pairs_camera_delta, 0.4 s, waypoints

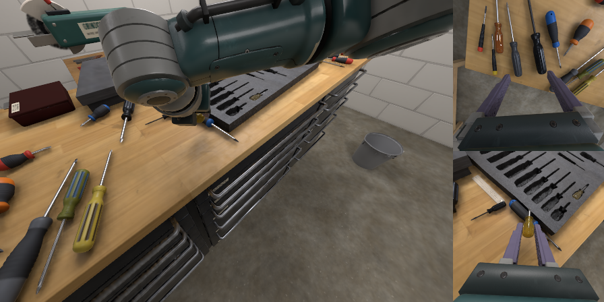R -66 -91 361, 1 -7 100, 100 1 -1, 25. L -414 155 76, -3 60 80, 38 -74 56, 80. Camera 283, 0 -66 -76

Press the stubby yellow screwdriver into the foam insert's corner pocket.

R: position x=+44 y=-23 z=+22 rotation rx=+0.2 ry=+14.6 rz=+16.8 grip=-6
